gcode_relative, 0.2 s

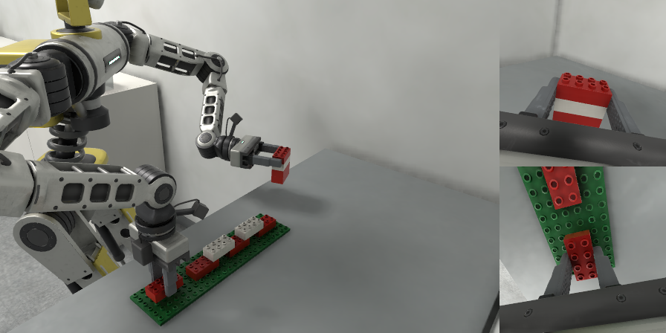R 259 -344 39, 0 0 -100, 74 -67 0, 30. L 503 25 125, 94 -35 0, -35 -94 0, 63. Base. Camera 410 -897 570, 1 89 -46, 100 -1 1

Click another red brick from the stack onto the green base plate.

T1 G91 G1 X-0.5 Y1.0 Z-8.0 A0.0 B0.0 C0.0 S0.4
T2 G91 G1 X0.0 Y0.0 Z0.0 A0.0 B0.0 C0.0 S53.1
